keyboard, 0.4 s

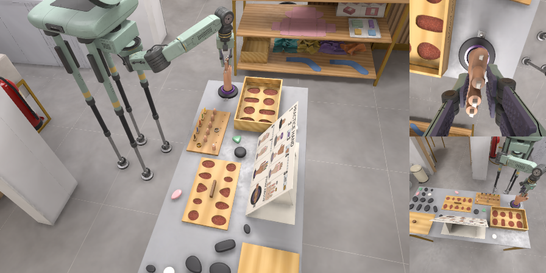R 23 908 1288, 0 100 0, -100 0 4, 24. Base. Camera 1125, -7 75 65, 100 10 0

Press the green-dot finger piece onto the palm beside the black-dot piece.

> a3 r39 s19 e1 z6
